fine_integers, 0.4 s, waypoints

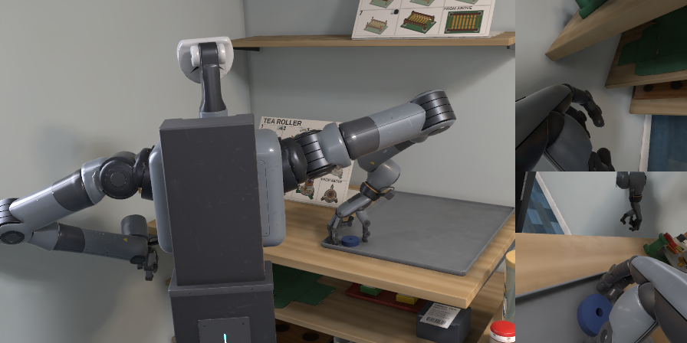R 359 -341 821, -2 1 -100, 2 100 1, 66, tips 16 5 123, 27 88 125, 6 88 124, -13 40 67. L 400 258 723, 0 0 -100, -100 -9 0, 16, tips 18 -24 107, 26 -69 109, 6 -44 75, -13 -40 67. Base. Camera -1278 -102 1530, 96 1 -29, -1 -100 -7
35925,-34130,82077,-304,-31261,-181,6639,1616,485,12340,2731,8793,12478,560,8757,12442,-1312,4043,6672,40048,25829,72254,23176,-21177,32,1589,1753,-2398,10740,2596,-6879,10904,560,-4395,7489,-1312,-4036,6662,0,0,0

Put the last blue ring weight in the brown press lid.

35913,-34195,82164,-295,-31225,-178,5389,1638,1211,12328,2713,8100,12477,560,8281,12428,-1320,4056,6651,40074,25808,72252,23177,-21177,24,1608,1759,-2377,10741,2633,-6815,10898,560,-4400,7423,-1314,-4035,6671,0,0,0
